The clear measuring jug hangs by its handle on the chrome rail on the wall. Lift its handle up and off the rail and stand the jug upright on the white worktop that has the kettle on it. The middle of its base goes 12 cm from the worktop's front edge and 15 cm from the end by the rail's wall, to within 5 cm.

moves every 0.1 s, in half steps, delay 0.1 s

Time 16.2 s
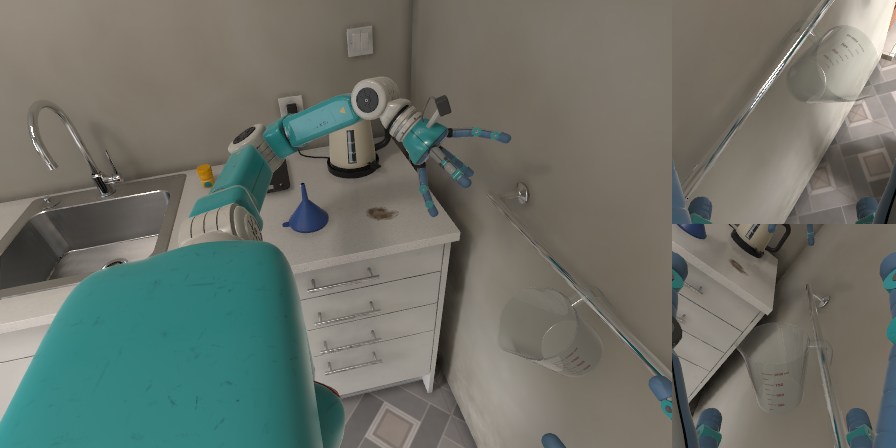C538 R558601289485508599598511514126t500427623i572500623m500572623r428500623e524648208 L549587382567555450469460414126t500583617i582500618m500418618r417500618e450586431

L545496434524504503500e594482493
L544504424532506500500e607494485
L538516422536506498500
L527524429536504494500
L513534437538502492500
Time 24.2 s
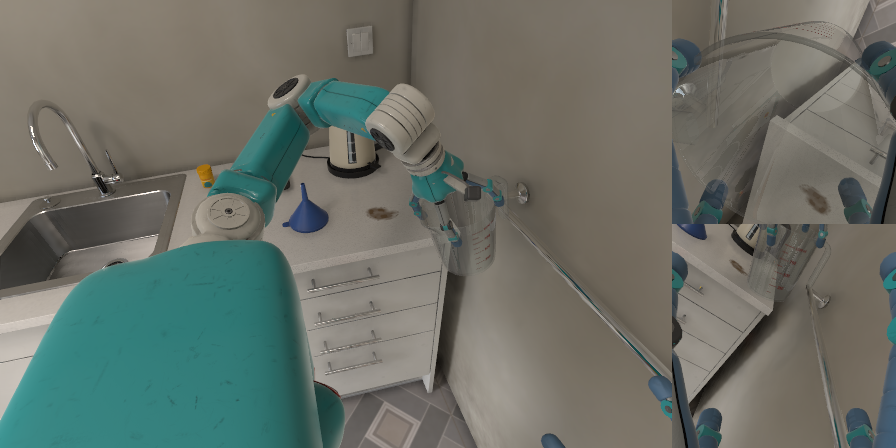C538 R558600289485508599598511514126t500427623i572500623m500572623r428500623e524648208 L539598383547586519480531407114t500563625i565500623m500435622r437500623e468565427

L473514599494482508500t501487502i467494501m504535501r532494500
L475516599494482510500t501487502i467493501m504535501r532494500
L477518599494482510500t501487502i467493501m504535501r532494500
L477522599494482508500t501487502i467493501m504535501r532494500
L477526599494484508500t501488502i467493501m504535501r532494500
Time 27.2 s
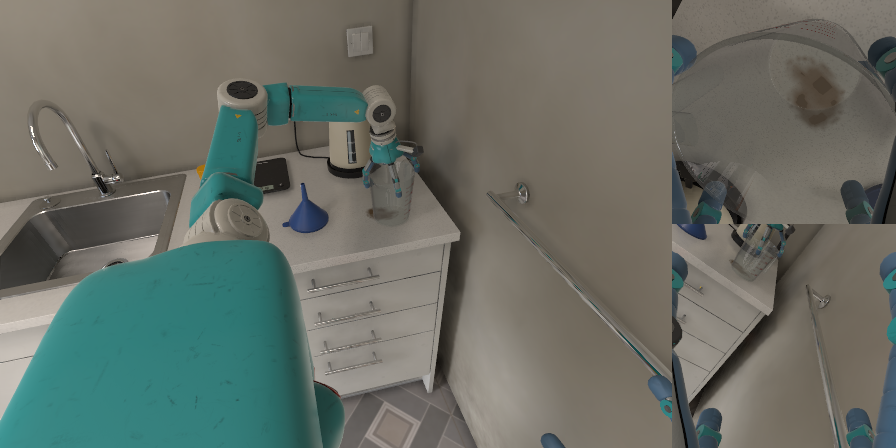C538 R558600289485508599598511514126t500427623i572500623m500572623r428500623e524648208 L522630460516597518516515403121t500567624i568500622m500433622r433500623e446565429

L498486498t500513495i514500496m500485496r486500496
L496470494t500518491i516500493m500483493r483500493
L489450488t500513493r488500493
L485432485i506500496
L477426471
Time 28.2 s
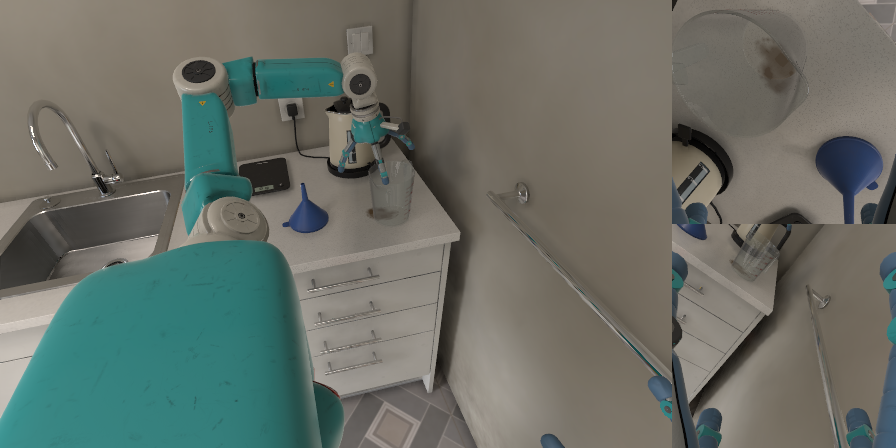C538 R558600289485508599598511514126t500427623i572500623m500572623r428500623e524648208 L509608443516597518516515403126t500586615i586500615m500414615r414500615e430552421

L476492469
hold
L498498498
hold
hold
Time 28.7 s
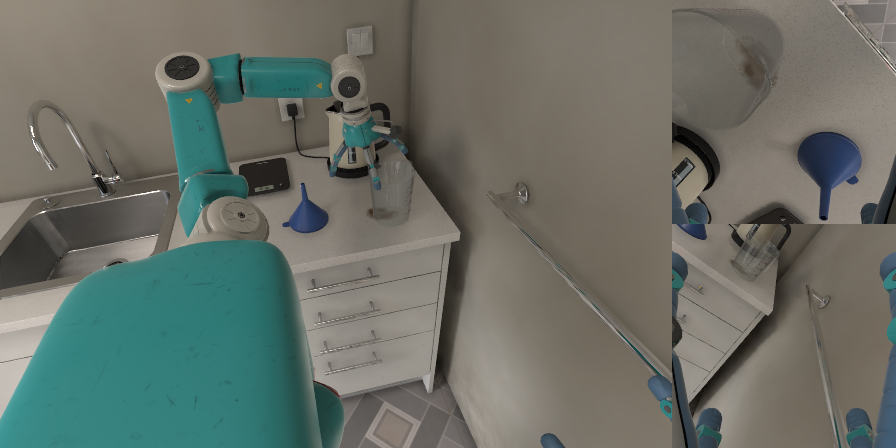C538 R558600289485508599598511514126t500427623i572500623m500572623r428500623e524648208 L507608440516597518516515403126t500586615i586500615m500414615r414500615e427550419

hold
hold
hold
hold
hold
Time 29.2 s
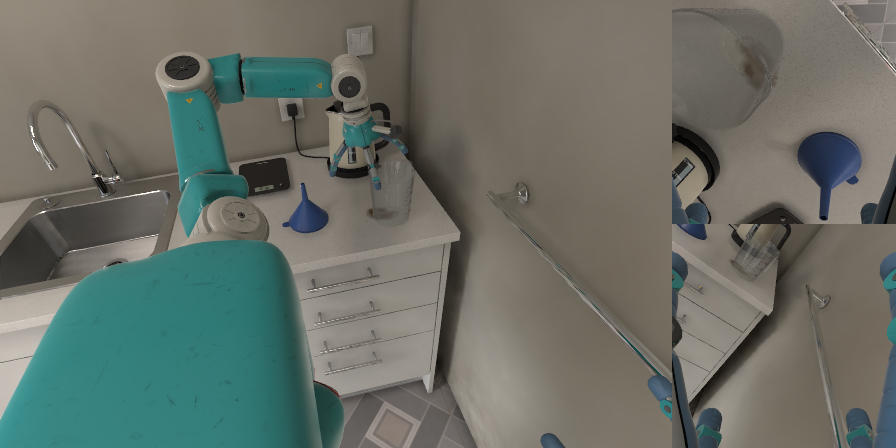C538 R558600289485508599598511514126t500427623i572500623m500572623r428500623e524648208 L507608440516597518516515403126t500586615i586500615m500414615r414500615e427550419

hold
hold
hold
hold
hold
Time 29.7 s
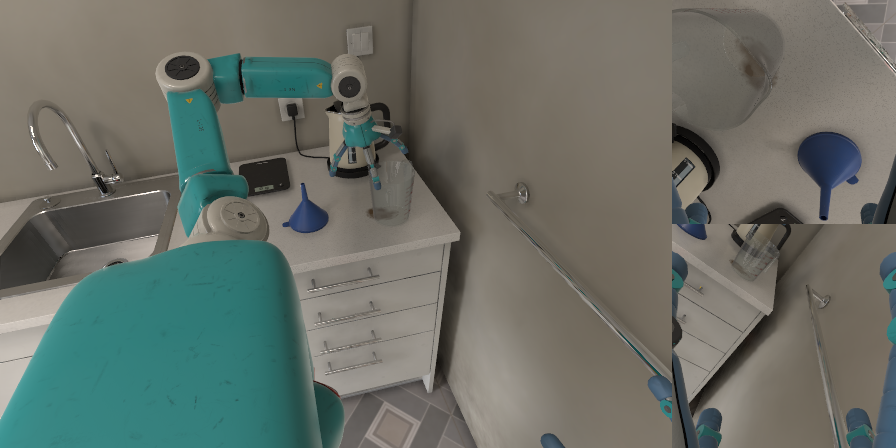C538 R558600289485508599598511514126t500427623i572500623m500572623r428500623e524648208 L507608440516597518516515403126t500586615i586500615m500414615r414500615e427550419

done
